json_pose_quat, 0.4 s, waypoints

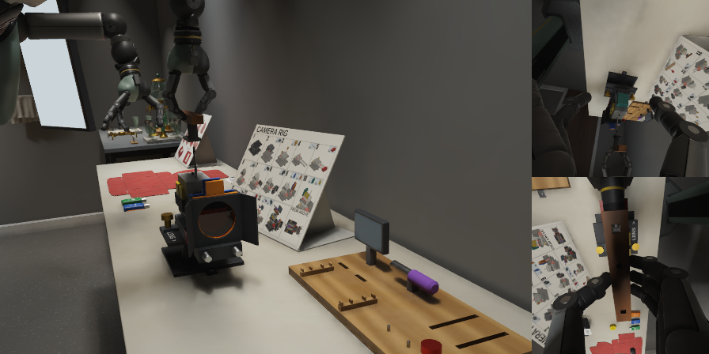R 468 5 326, -5 2 -100, -98 17 5, 19, tips 0 -19 143, 23 18 146, 0 18 146, -23 18 146. L 457 348 278, 0 -48 -88, 100 0 0, 80, tips 0 50 144, 23 -103 129, 0 -48 146, -23 -102 129. Base. Camera 72 -1022 406, 48 85 -21, 86 -50 -5
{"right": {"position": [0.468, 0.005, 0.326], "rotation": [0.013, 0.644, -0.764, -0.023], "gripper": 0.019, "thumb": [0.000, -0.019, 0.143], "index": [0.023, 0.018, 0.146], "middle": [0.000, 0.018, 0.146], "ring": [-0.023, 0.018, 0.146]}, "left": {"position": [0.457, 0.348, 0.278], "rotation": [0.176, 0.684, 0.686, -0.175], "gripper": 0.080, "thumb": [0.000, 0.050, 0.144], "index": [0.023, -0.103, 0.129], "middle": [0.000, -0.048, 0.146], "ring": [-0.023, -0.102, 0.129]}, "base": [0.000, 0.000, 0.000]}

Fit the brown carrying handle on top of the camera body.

{"right": {"position": [0.468, 0.004, 0.316], "rotation": [0.009, 0.645, -0.764, -0.018], "gripper": 0.005, "thumb": [0.000, 0.017, 0.121], "index": [0.023, -0.005, 0.136], "middle": [0.000, -0.005, 0.136], "ring": [-0.023, -0.006, 0.136]}, "left": {"rotation": [0.171, 0.686, 0.686, -0.171], "gripper": 0.081, "ring": [-0.023, -0.101, 0.130]}, "base": [0.000, -0.001, 0.000]}
